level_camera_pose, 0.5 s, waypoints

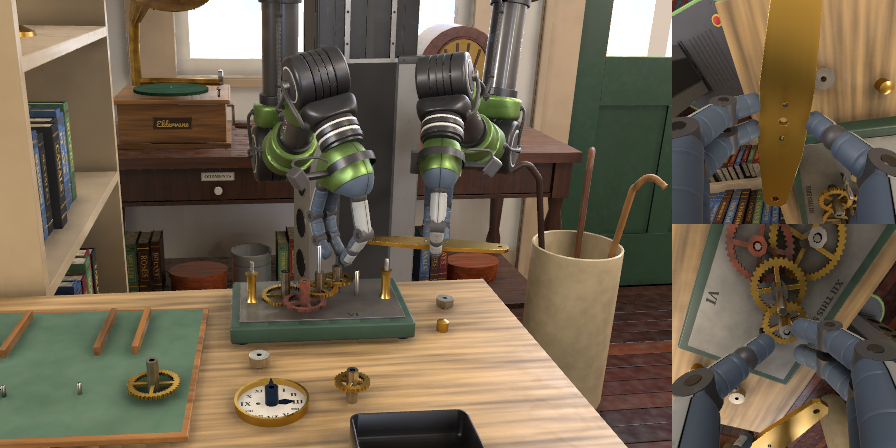R 12 346 915, -4 100 5, -64 -6 77, 13, tips 0 -16 146, 12 15 146, -12 14 146. L 154 353 979, 1 100 3, -14 3 -99, 32, tips 0 25 145, 12 -25 147, -12 -25 146. Base. Camera 441, 1 32 95, 100 -2 0
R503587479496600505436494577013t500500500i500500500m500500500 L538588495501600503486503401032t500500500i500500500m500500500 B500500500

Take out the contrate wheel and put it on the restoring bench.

R503592479496600505436494577013 L538588495501600503486503401017t500483495i500516495m500516495
